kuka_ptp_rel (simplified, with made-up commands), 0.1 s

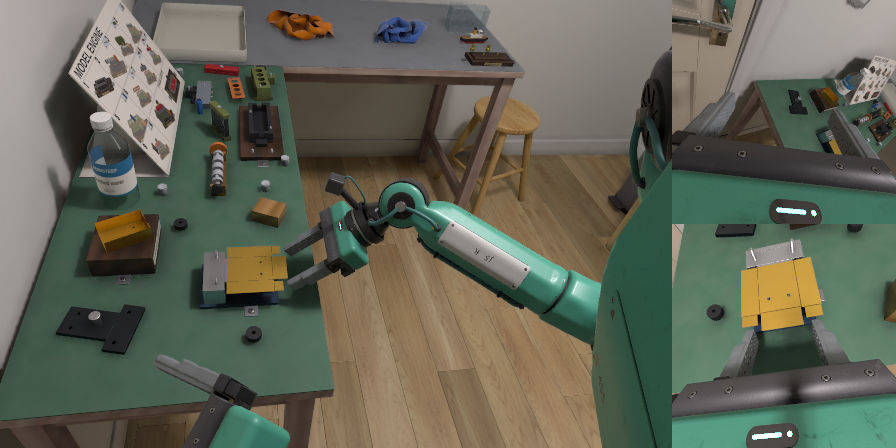R joints -21 10 23 119 -131 62 -42, 447 -369 769, 72 28 -64, 37 -93 0, 64. L joints 7 14 -44 139 -16 -75 -130, 470 28 984, 86 -31 -40, -17 -92 35, 110. Torso joints 655. Base. Camera 318 155 1379, 10 -72 -69, -97 -23 10

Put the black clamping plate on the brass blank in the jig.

R: PTP_REL {A1 0.60, A2 1.20, A3 0.17, A4 1.76, A5 -0.20, A6 2.98, A7 0.94}
L: PTP_REL {A1 0.02, A2 0.01, A3 0.03, A4 -0.05, A5 0.05, A6 0.02, A7 0.01}
